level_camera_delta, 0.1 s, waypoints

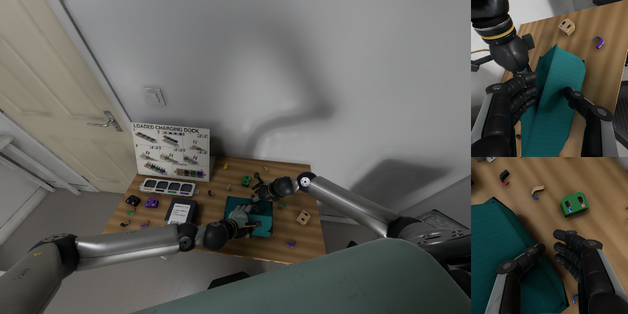R 97 770 401, -39 87 31, 64 1 77, 13, tips 0 -15 145, 23 15 147, 0 15 147, -23 15 147. L 66 687 255, 54 69 49, 11 52 -85, 40, tips 0 31 145, 23 -27 146, 0 -26 147, -23 -28 146. Base. Head -14 50. Camera 1648, 0 77 64, 100 0 0

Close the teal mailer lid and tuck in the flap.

R501502500500500500501t500498501i500500500m500499500r500500500 L505515520500502500499t500499500i500500500m500500500r500501500 B500500500 E501499
